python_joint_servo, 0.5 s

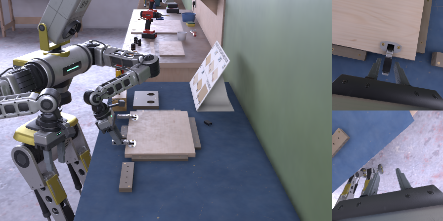R joints 112 90 -103 119 -86 98 -151, 329 -401 1006, 0 -1 -100, -1 -100 1, 45. L joints 88 1 -107 119 68 -99 144, 307 8 893, 36 25 -90, 43 -90 -7, 36. Torso joints 416. Base. Camera 1074 -1235 1647, -37 84 -40, 91 41 1
right.servo_j([1.951, 1.570, -1.794, 2.070, -1.500, 1.711, -2.632])
right.gripper.move(0.045)
left.servo_j([1.536, 0.026, -1.871, 2.068, 1.188, -1.732, 2.511])
left.gripper.move(0.036)
torso.move(0.416)
base.move(0.000, 0.000, 0.000)

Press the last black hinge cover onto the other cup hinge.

right.servo_j([1.951, 1.569, -1.793, 2.070, -1.499, 1.712, -2.630])
left.servo_j([1.631, 0.208, -1.805, 2.167, 1.249, -1.692, 2.309])
left.gripper.move(0.039)
